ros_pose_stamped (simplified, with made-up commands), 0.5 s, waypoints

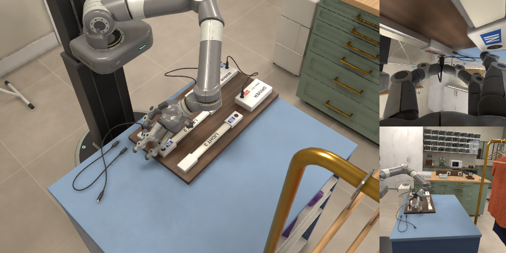R 433 -148 927, -57 -59 -58, 73 -68 -3, 3, tips 0 -16 159, 30 94 176, 0 10 162, -30 94 176. Base. Camera 1172 -621 1988, -46 43 -77, 72 70 -3
pose: {position: {x: 0.4333, y: -0.1480, z: 0.9274}, orientation: {x: 0.811, y: 0.363, z: -0.426, w: 0.172}}
gripper: {position: 0.0032}
thumb: {thumb_x: 0.0000, thumb_y: -0.0165, thumb_z: 0.1595}
index: {index_x: 0.0303, index_y: 0.0943, index_z: 0.1760}
middle: {middle_x: 0.0000, middle_y: 0.0100, middle_z: 0.1620}
ring: {ring_x: -0.0303, ring_y: 0.0942, ring_z: 0.1760}
base: {forward: 0.0000, left: 0.0000, turn_left: 0.000}

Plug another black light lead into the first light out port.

pose: {position: {x: 0.4334, y: -0.1479, z: 0.9283}, orientation: {x: 0.811, y: 0.363, z: -0.425, w: 0.172}}
gripper: {position: 0.0115}
thumb: {thumb_x: 0.0000, thumb_y: -0.0215, thumb_z: 0.1595}
index: {index_x: 0.0303, index_y: 0.0940, index_z: 0.1764}
middle: {middle_x: 0.0000, middle_y: 0.0146, middle_z: 0.1620}
ring: {ring_x: -0.0303, ring_y: 0.0939, ring_z: 0.1764}
base: {forward: 0.0001, left: 0.0000, turn_left: 0.000}
